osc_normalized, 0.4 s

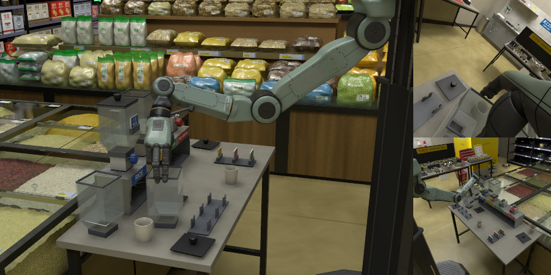R 752 -26 911, -1 0 -100, 36 93 0, 104, tips 20 -4 148, 30 116 152, 8 122 149, -13 48 80. Base. Camera 1031 1436 1512, -26 -91 -32, -96 28 -1

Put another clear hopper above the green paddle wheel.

[0.000, -0.004, -0.072, 0.000, 0.000, 0.000, -0.74, 0.001, 0.010, 0.000, 0.004, 0.026, -0.001, -0.001, -0.047, 0.000, 0.000, 0.000, 0.000, 0.000, 0.000, 0.000]
